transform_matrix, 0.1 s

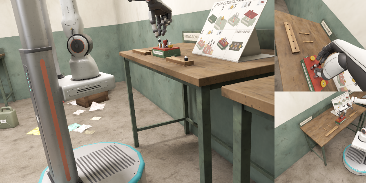R 493 -135 995, 4 2 -100, 91 41 5, 32, tips 21 40 176, 34 93 178, 9 93 178, -14 57 94, -31 56 84. Base. Camera -375 -1227 1058, 50 82 -28, 83 -55 -11
matrix: -0.407 0.912 0.044 0.493 0.913 0.407 0.017 -0.135 -0.002 0.047 -0.999 0.995; gripper: 0.032; thumb: 0.021 0.040 0.176; index: 0.034 0.093 0.178; middle: 0.009 0.093 0.178; ring: -0.014 0.057 0.094; little: -0.031 0.056 0.084
base: 0.000 0.000 0.000

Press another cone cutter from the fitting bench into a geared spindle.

matrix: -0.407 0.912 0.044 0.493 0.914 0.406 0.017 -0.134 -0.002 0.047 -0.999 0.994; thumb: 0.021 0.040 0.177; index: 0.033 0.093 0.178; little: -0.030 0.056 0.085
